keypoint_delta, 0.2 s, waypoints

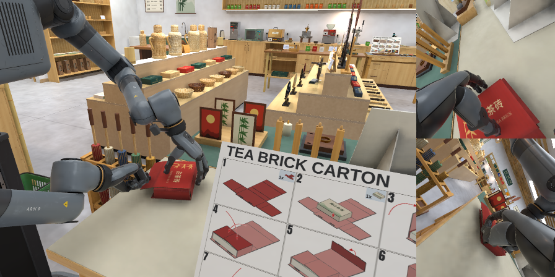R -184 448 624, 49 86 16, 28 -33 90, 0, tips 35 77 94, 29 109 121, 6 40 65, -13 38 60. L -70 425 691, -26 96 2, -96 -26 8, 83, tips 17 3 124, 28 -96 125, 6 -96 124, -17 -97 121. Base. Camera 473, 1 40 92, 100 -1 0

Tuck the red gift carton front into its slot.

R499520506500500499500500499t500500500i500500500m500500500r500500500 L496500500504501500495499500t500499500i500500500m500501499r500500500 B500500500
